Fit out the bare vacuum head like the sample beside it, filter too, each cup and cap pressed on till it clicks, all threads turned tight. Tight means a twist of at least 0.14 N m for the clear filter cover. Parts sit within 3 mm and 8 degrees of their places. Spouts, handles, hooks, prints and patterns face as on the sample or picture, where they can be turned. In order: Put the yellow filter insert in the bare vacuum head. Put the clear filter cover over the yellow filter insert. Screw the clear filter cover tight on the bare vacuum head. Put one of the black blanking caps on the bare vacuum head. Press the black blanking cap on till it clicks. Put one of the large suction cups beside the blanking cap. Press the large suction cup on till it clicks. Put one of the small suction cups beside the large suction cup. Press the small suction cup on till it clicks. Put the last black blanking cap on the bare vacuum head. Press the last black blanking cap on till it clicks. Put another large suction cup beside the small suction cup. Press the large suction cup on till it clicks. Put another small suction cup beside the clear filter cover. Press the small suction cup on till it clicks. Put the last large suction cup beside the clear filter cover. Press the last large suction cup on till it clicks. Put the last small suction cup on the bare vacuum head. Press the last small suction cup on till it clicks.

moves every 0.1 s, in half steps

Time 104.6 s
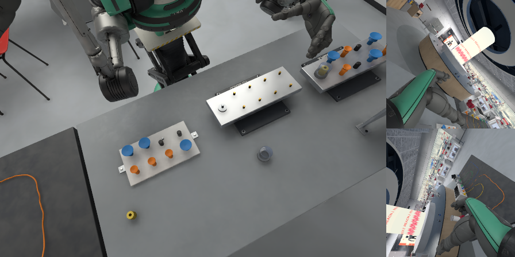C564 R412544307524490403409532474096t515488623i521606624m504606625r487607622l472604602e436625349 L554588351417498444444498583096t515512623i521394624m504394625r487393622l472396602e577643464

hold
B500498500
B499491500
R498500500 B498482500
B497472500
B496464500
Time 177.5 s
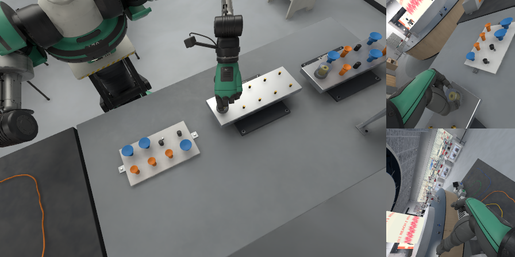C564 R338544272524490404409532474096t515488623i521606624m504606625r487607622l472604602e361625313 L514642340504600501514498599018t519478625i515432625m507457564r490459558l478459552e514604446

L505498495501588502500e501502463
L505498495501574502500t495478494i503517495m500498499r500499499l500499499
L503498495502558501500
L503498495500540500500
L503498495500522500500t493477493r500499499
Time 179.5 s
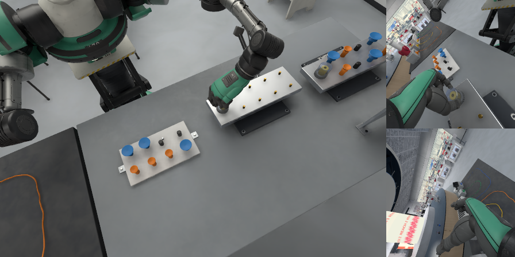C564 R338544272524490404409532474096t515488623i521606624m504606625r487607622l472604602e361625313 L515642340503600500593497538019t522478625i516432625m506455563r490458556l478458551e512605423

Lt500501500i499499500
L499494498t499501500i500498500
L499492498t498501500i500498500
L498490500t498502500i500497500
L498482500t495507499i500492500m500501504r500500503l500501503
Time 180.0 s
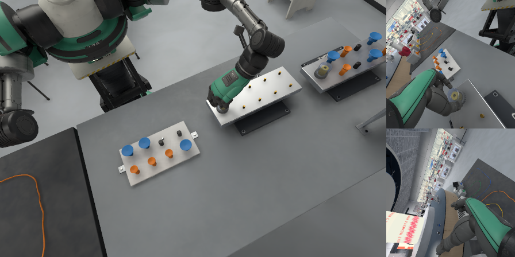C564 R338544271524490404409532474096t515488623i521606624m504606625r487607622l472604602e361625313 L515641340503600500593497537025t523482625i515428625m506455563r490458556l478458551e512604423

L498472500t491499499i500502500m500502512r500502510l501503509
L494464500501494502500t493493499m500502510l501502508
L488466499500486506500t497487499i501511499m500500505r500501504l501501503
L486476498497476510500t499499500i500501500m500499502r500500502l500500501
L486488498497468512500t500498500i500501500l500500501
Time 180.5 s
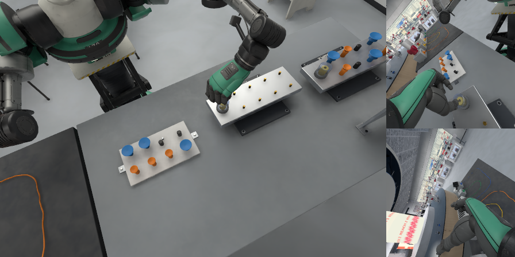C564 R338544271524490404409532474096t515488623i521606624m504606625r487607622l472604602e361625313 L512634339499600500588501548017t515476624i515432625m507456573r490460565l479461559e512603424

L484498500496462514500t500499500i500502500m500500501r500500501l500500501
L482502499496462515500t500500501i499500500
L480504497496462515500t500499500i500501500
L480504497496462515500t500493499i501506499m500500499r500500499l500500499
L480504497496462515500t500498500i500501500m499500500r499500500l501500500e503502546
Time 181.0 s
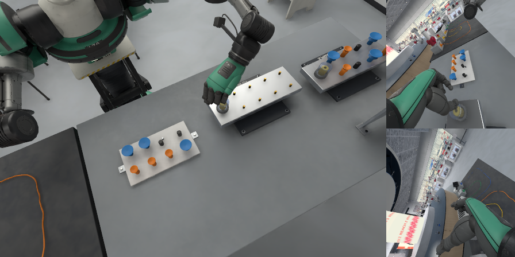C564 R338544271524490404409532474096t515488623i521606624m504606625r487607622l472604602e361625313 L507634338487599494567513574011t515473624i516436625m507456573r490460565l479461559e514606435

L480504499496462515500i500498500r500500501
L480504499496462515500m500500501r500500501l500500501
L480506499496462515500t500502500
L480504499496462515500
L478504498496462515500
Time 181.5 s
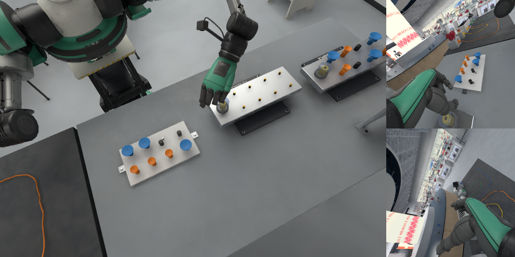C564 R338544271524490404409532474096t515488623i521606624m504606625r487607622l472604602e361625313 L502636338478597487540521589015t515475624i516432625m506456574r490460566l478461560e514606446

L476504498496462515500
L474504497496462514500
L474506497496462514500
L476506498496462515500
L478508498496462515500
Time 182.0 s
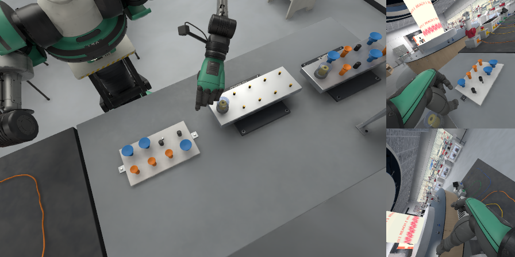C564 R338544271524490404409532474096t515488623i521606624m504606625r487607622l472604602e361625313 L496637336472592474502528596016t515475624i516432625m506456574r490460566l478461560e513606455

L478508498496462515500
L478508498496462515500
L478508498496462515500
L478508498498462516500
L480508499498462516500
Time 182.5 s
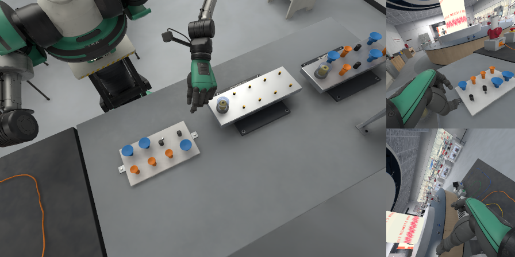C564 R338544271524490404409532474096t515488623i521606624m504606625r487607622l472604602e361625313 L490639336471588463471528591016t515475624i516432625m506456574r490460566l478461560e512607460

L482510499496462515500
L484510500496460514500
L484510500496460514500
L484510498496460515500e506502485
L484510498496462515500
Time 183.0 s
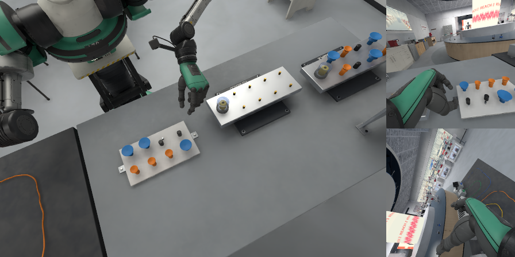C564 R338544271524490404409532474096t515488623i521606624m504606625r487607622l472604602e361625313 L486642335475583450437525573016t515475624i516432625m506456574r490460566l478461560e512608458

L486510498496462515500
L486510498496462515500
L486514498496462515500
L488514499496462515500
L486516498498462516500
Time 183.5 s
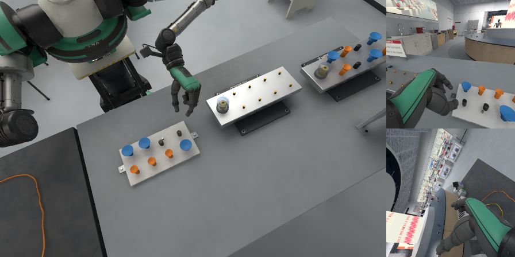C564 R338544271524490404409532474096t515488623i521606624m504606625r487607622l472604602e361625313 L483645334482578440414517548016t515475624i516432625m506456574r490460566l478461560e514611450

L486518498498462514500
L484522500498462514500
L484522500496462514500
L484522498496462515500e494518436
L488520497496466514500
